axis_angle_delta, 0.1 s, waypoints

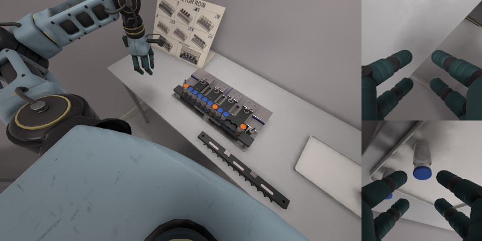R 429 -592 78, 39 25 -89, -55 84 0, 31, tips 19 -23 131, 19 24 131, -19 23 131, -19 -23 131. L 387 367 195, 0 0 -100, -89 -46 0, 20, tips 19 18 131, 19 -18 131, -19 -18 131, -19 18 131. Base. Camera 106 32 550, 38 23 -90, 52 -86 0

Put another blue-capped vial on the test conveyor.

right position: 0.6 0.4 -1.3; rotation: 0.06 -0.26 0.96 0.7; gripper: 3.0; thumb: 0.0 -0.1 0.0; index: 0.0 0.0 0.0; middle: 0.0 -0.1 0.0; ring: 0.0 0.0 0.0
left position: 0.0 0.1 0.0; rotation: -0.92 -0.40 0.04 0.1; gripper: 1.9; index: 0.0 0.0 0.1; middle: 0.0 0.0 0.0; ring: 0.0 0.0 0.0
base: 0.0 0.0 0.0
